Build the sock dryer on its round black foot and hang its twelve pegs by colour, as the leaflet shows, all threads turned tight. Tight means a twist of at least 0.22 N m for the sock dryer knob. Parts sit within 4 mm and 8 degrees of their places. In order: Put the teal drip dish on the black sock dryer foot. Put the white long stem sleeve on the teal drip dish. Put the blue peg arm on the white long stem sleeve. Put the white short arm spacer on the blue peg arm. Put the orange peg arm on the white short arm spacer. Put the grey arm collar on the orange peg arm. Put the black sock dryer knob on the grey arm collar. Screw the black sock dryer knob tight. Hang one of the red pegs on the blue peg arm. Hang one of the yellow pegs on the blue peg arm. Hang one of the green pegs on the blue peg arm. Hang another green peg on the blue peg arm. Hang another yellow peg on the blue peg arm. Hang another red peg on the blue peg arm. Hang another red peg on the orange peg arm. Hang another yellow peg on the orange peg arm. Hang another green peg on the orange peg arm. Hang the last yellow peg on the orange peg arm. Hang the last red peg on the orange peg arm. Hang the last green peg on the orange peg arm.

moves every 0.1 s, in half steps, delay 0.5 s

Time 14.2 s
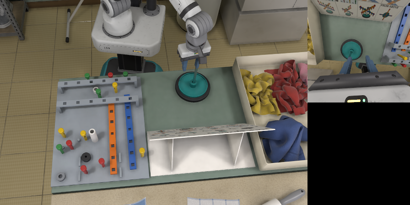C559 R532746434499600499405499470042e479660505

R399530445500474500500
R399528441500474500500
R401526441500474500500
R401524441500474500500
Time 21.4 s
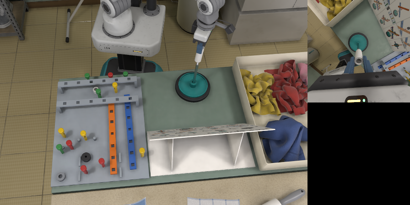C559 R544732447500600499458499409025e478658512

R500510500498500498500
R500520502498500496500
R500526502
R500524500500500498500
R500524500
R500522500
R500526500
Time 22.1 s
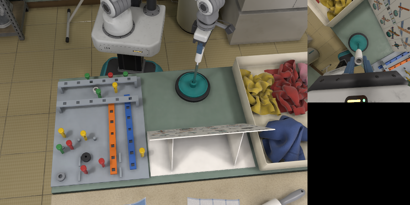C559 R544733447501600498458499409025e478658512

R500532500
R500548500
R498564502
R500576500
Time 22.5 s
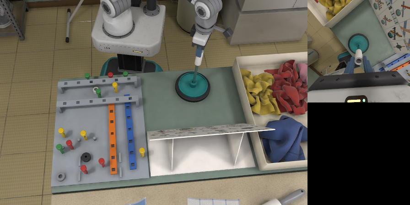C559 R544737448502600498459499409025e478658512

R500578500
R500576500
R500574502
R500562500
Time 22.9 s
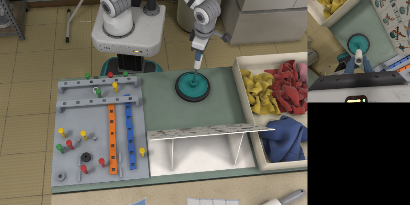C559 R544745448502600498459499409025e480658511

R500548500
R500530500
R500520500
hold
